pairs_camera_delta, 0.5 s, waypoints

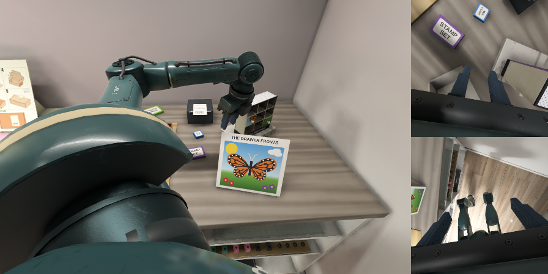R 370 95 123, 0 76 65, 55 54 -64, 110. L 79 -48 613, -16 61 78, 75 -44 49, 34. Base. Head 57 40. Camera 503, 0 -76 -65

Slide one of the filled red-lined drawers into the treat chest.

R: position x=+0 y=+0 z=+0 | L: position x=-121 y=+0 z=+16 rotation rx=+1.2 ry=-14.6 rz=-10.1 | base forward=+0 left=+0 turn_left=+0.0 | head pan=-0.1 tilt=+0.0
